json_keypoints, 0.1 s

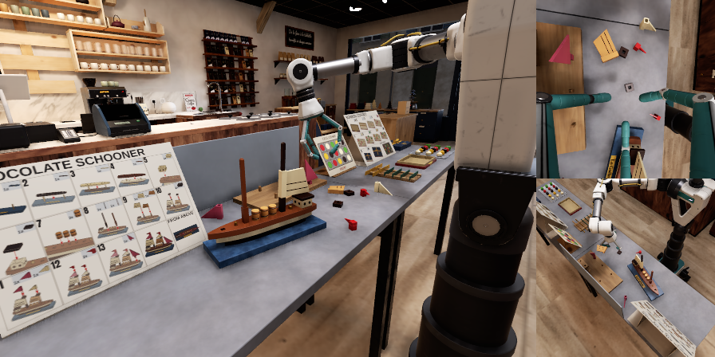R 474 -250 169, -24 -16 -96, -86 49 13, 55, tips 0 -35 184, 29 17 182, -29 16 180. Base. Camera -13 535 386, 66 -69 -30, -73 -68 -3
{"arm": {"points": [502.7, -230.8, 284.3, 506.7, -268.8, 164.5, 442.0, -231.8, 174.1], "thumb": [0.0, -35.4, 183.8], "index": [29.1, 16.6, 182.0], "middle": [-28.7, 16.3, 179.6]}, "base": [0.0, 0.0, 0.000]}

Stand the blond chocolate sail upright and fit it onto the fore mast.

{"arm": {"points": [520.5, -282.2, 239.9, 509.3, -321.4, 123.4, 461.5, -290.0, 131.7], "thumb": [0.0, -24.4, 167.8], "index": [21.1, 11.6, 168.0], "middle": [-19.7, 11.3, 167.6]}}
